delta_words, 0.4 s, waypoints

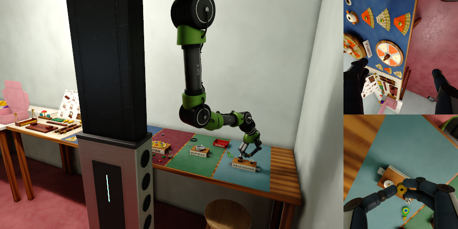R 430 550 1038, 0 100 1, -97 0 -25, 10, tips 0 -14 130, 12 12 130, -12 13 130. L -452 393 1230, -19 88 44, -41 33 -85, 126, tips 0 75 145, 12 -74 147, -12 -74 147. Base. Camera 1441, 0 29 96, 100 0 0

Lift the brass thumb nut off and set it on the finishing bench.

R right 24 down 64 near 50 tipaway 0 close 3t500501500i500499499m500500499 L right 1 B500500500
